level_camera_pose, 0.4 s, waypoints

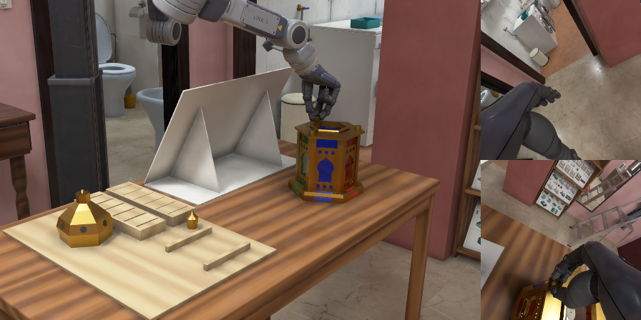R 190 376 1430, -1 100 0, 80 1 60, 7, tips 15 36 125, 24 55 125, 7 59 125, -10 43 56, -22 42 51. L -97 199 2168, 0 100 0, -48 0 -88, 96, tips 15 12 123, 21 -106 124, 4 -106 125, -13 -107 122, -28 -104 102. Base. Camera 553, 0 33 94, 100 -1 0
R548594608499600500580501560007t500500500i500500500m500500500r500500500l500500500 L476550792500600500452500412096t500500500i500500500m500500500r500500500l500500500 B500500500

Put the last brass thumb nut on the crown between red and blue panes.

R548594608500600499600500502000t500512496i499496498m500492497r501499500
